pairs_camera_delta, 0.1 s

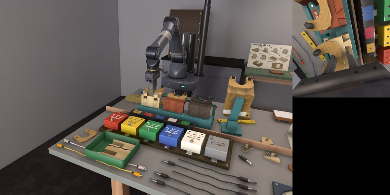R 41 -42 1196, 2 90 44, -42 41 -81, 34. Base. Camera 578, 1 -92 -38

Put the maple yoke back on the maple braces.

position x=+1 y=+3 z=+3 rotation rx=-2.2 ry=-0.4 rz=+0.9 grip=-12 | base forward=+0 left=+0 turn_left=+0.0
